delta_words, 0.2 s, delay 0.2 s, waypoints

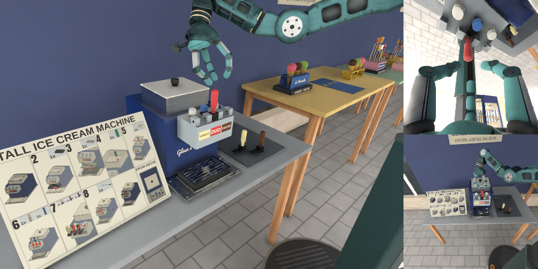R 55 202 751, 41 90 -13, 71 -23 67, 45, tips 0 -31 153, 27 16 153, -27 15 152. Base. Camera 1312, 2 47 88, 100 -5 0

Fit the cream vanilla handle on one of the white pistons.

R right 1 up 1 away 1 open 1t500500500i500500500m500500500 B481501416
